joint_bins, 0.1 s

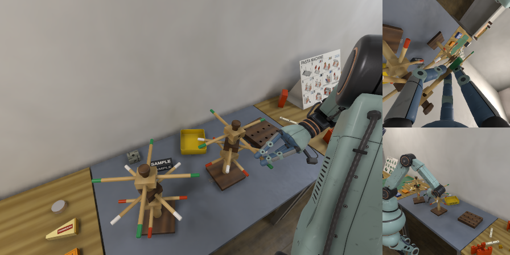R joints 61 27 105 -145 -100 9, 249 -207 269, 10 86 -49, -13 50 85, 16, tips 0 -8 146, 12 17 156, -15 13 156. Torso joints 273. Base. Head -29 42. Camera 46 170 730, 65 -35 -67, -48 -88 0

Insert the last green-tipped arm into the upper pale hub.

128 129 127 129 128 127 2 128 128 128 128 128 128 128 128 128 128 128 128 128 128 128
